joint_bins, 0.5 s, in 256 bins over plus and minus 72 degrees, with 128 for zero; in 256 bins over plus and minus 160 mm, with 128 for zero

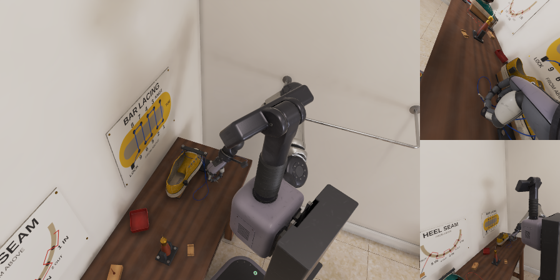R joints 135 51 9 128 -21 -11 -77, 350 -123 50, -7 5 -100, 35 94 2, 0, tips 13 32 90, 17 43 92, 6 38 53, -8 36 48. Torso joints 745. Base. Camera -161 426 1098, 48 -49 -73, -71 -71 0

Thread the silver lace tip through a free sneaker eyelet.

147 140 129 109 160 58 148 1 128 128 128 128 128 128 128 128 128 128 128 128 128 128 128 128
